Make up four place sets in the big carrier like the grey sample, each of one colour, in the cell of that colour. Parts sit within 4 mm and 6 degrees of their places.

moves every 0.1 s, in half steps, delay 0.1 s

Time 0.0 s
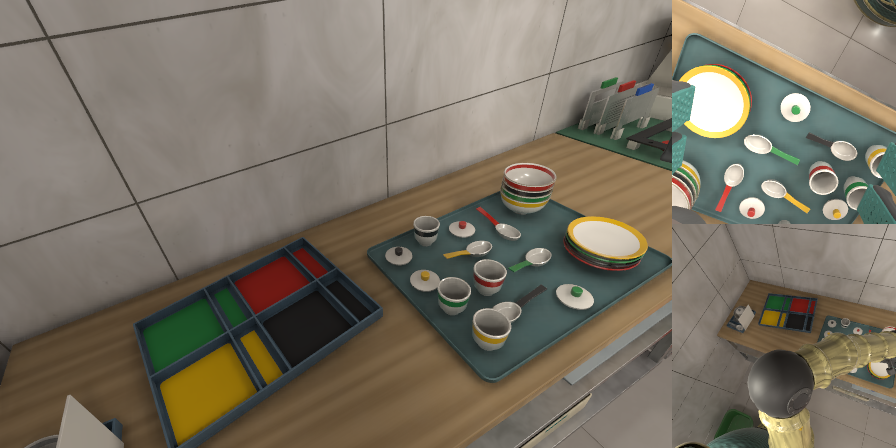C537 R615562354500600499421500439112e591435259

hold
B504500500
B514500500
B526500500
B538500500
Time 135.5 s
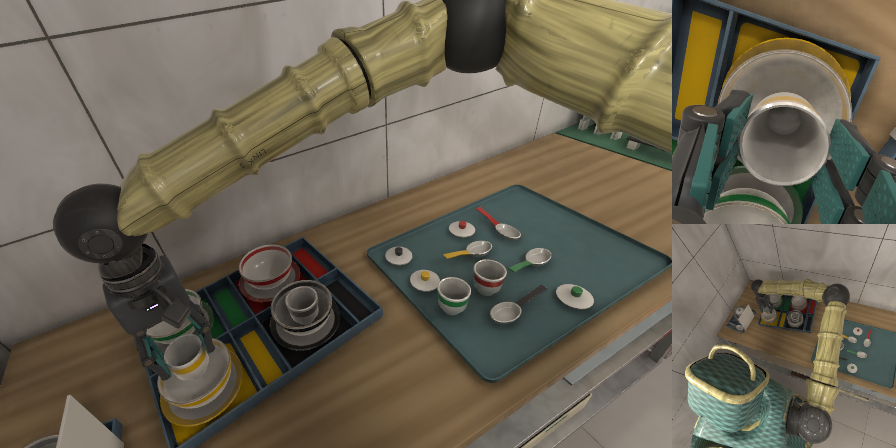C537 R432609324500600500420500440054e540517365

R498532499
R500524500
R502516501
R501510498
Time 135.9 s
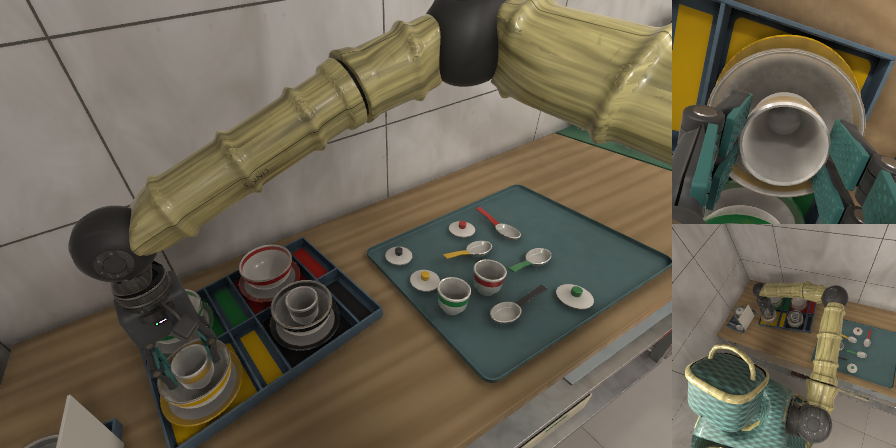C537 R431616324500600501420500440054e538521365

R501506498
R500502500500500500513
R500500500
hold
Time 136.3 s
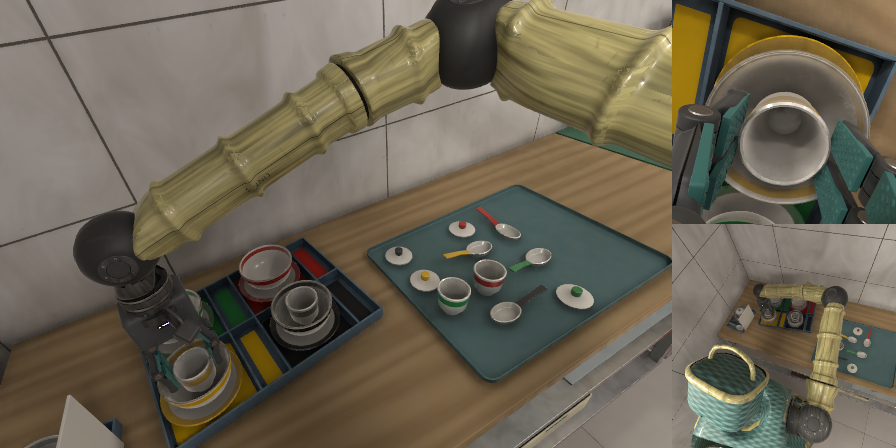C537 R431617324499600501420500440065e538522365

hold
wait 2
R503480499
R510462502
R538456513500506500500
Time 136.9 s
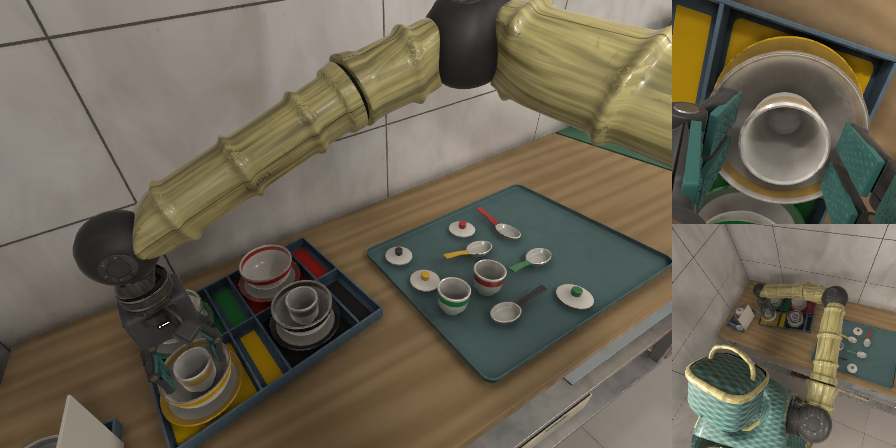C537 R432616324499600500420500440067e539521365

R569464522500512500500
R586470528500518500500
R594478531500522500500
R596484530498524499500
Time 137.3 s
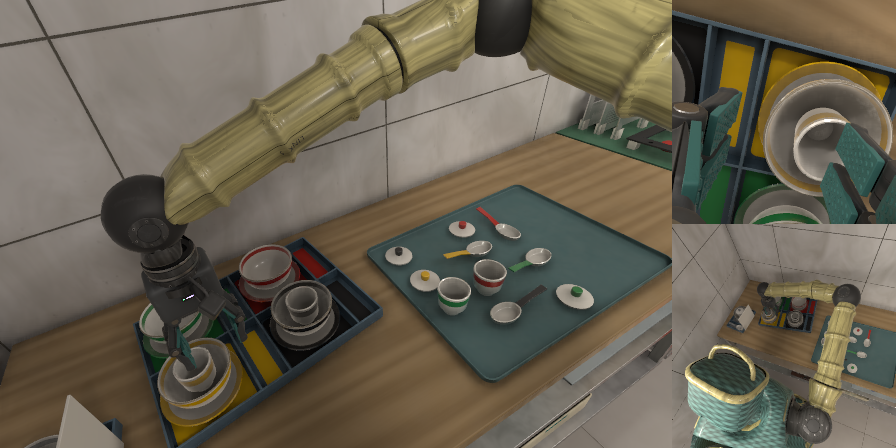C537 R445607328499600501415499447067e551514371

R596490530499526497511
R598494531499528497500
R598496531499530497500
R598496531499530497500
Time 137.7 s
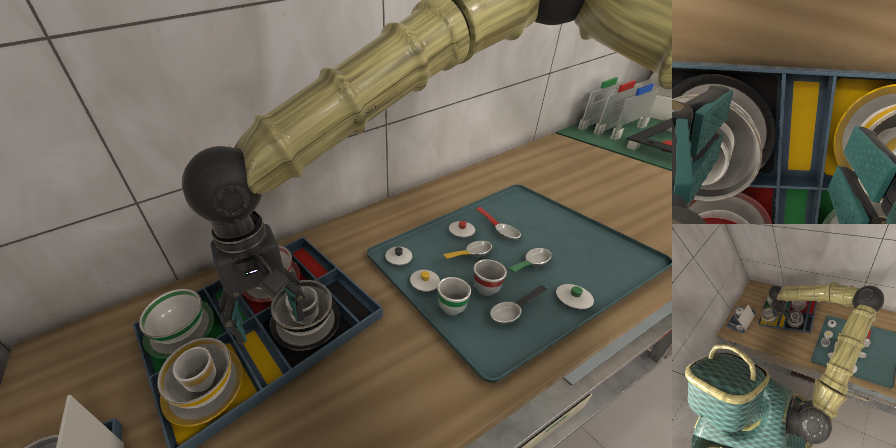C537 R466605335499600501407499464078e571509379

R600500532499532497500
R598502531498534499500
R598504531498534499500e600504516
R597504533499532497500
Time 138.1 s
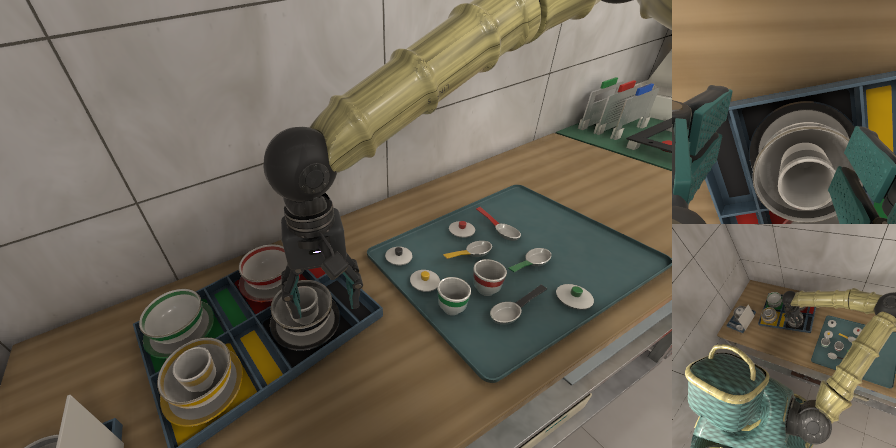C537 R488604341499600500401499488078e593506383

R598506531499532497500
R596508530501530498500
R596510530501528498500
R598514531499526497500
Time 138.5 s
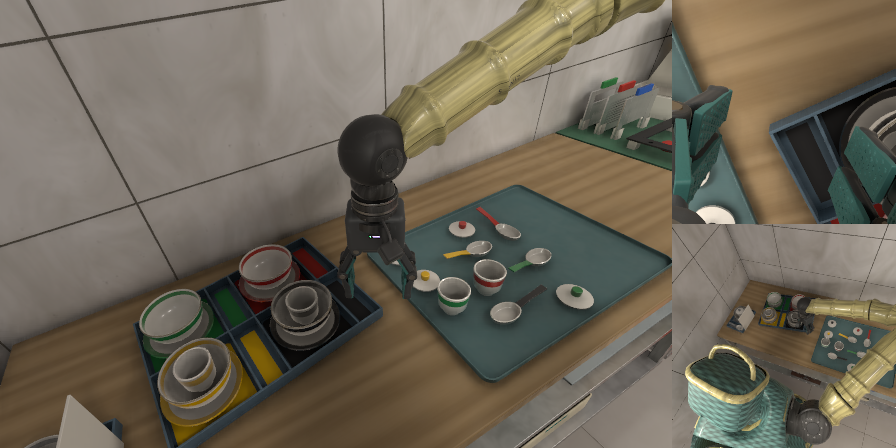C537 R509606348499600500401499512078e616507385

R596518530499524497500e610524495
R592522530500522500500e605532490
R584526527501520498500e595532488
R568526520499516497500
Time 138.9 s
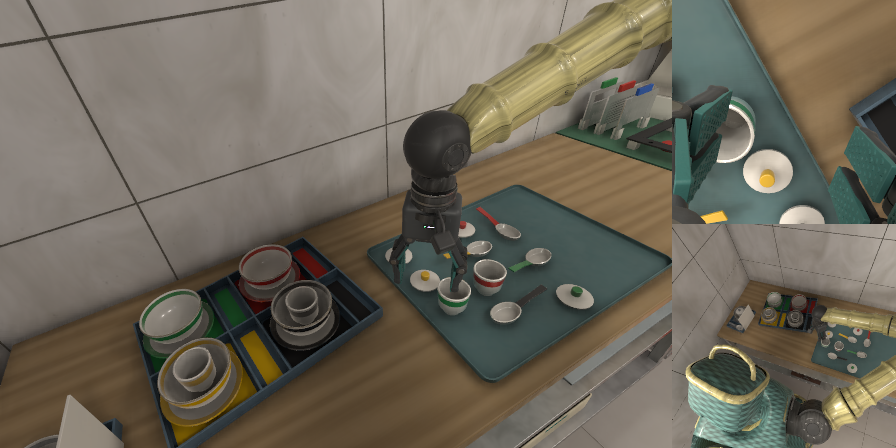C537 R530610355499600500405499531078e641512383

R546524514501510498500
R523514508501504498500
hold
R498500499
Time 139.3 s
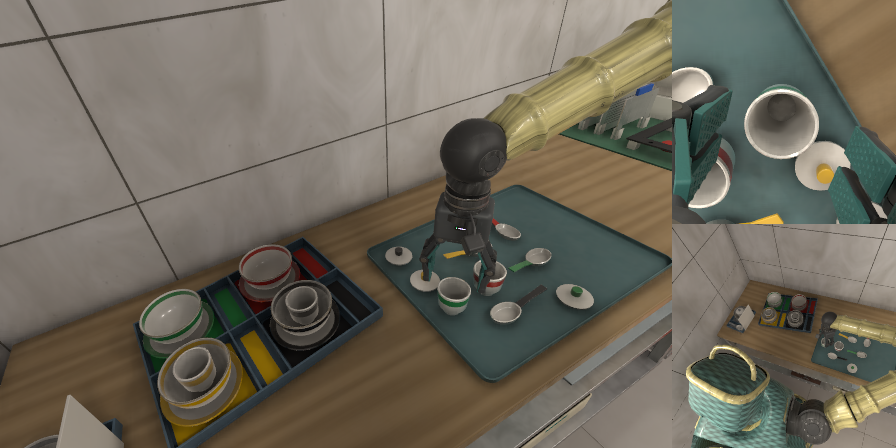C537 R541614358499600500408499538078e653517381

hold
hold
hold
R500514500
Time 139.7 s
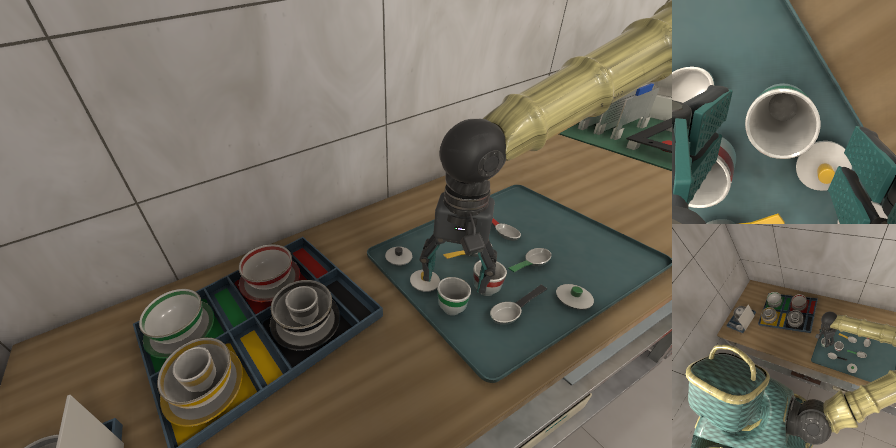C537 R541614358500600500408500538078e653516381

R501526498
R501532498
R500530500
R500522500
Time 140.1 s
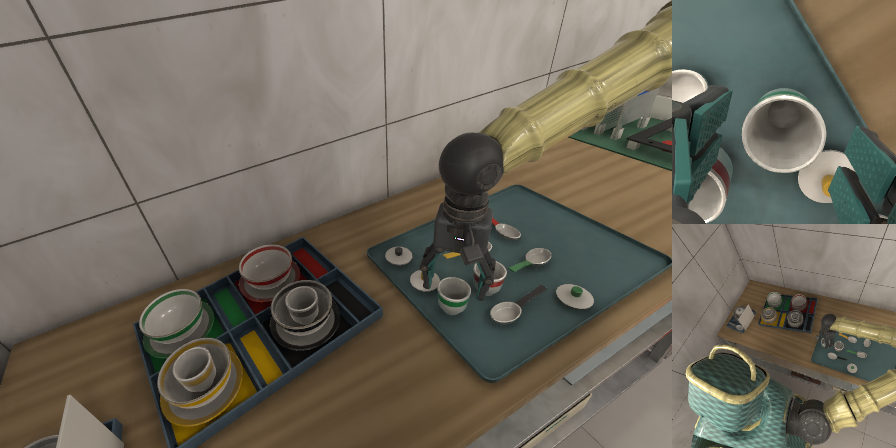C537 R542620358500600500408500538078e651518382

R501516498
hold
hold
R498500499500500500460
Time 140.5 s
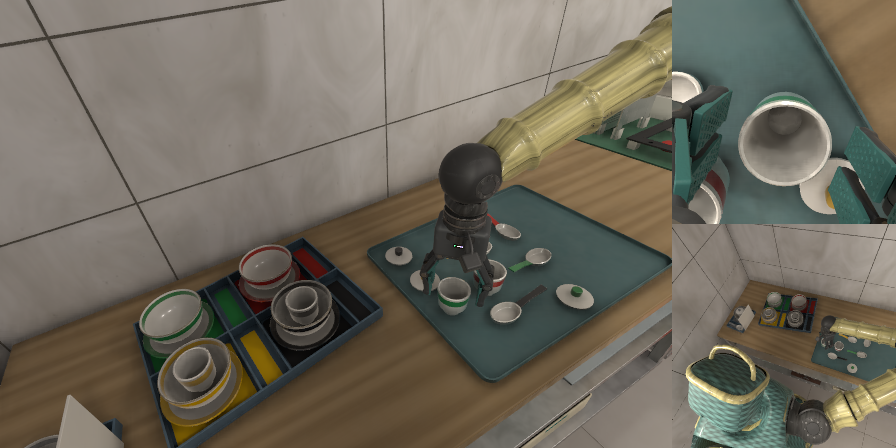C537 R542623358500600500408500538078e650519382

R498500499500500500460
R500500500500500500460
R500498500500500500460
R501496498500500500490
